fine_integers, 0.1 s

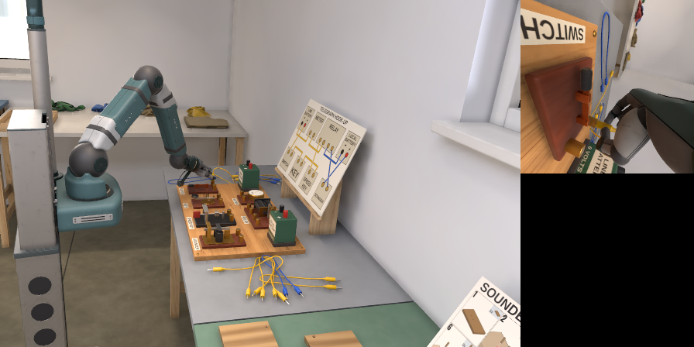R 579 336 68, 84 -9 -53, 11 99 1, 2, tips 17 34 106, 18 56 109, 6 46 62. Base. Camera -14 -1443 755, 39 86 -33, 92 -39 7
57906,33627,6781,1290,21261,-543,203,1653,3395,10643,1839,5640,10874,641,4557,6222,0,0,0

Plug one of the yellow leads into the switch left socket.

58027,33637,6714,1293,21274,-557,1225,1653,2595,10543,1739,6640,10774,641,4457,6422,-2,0,1
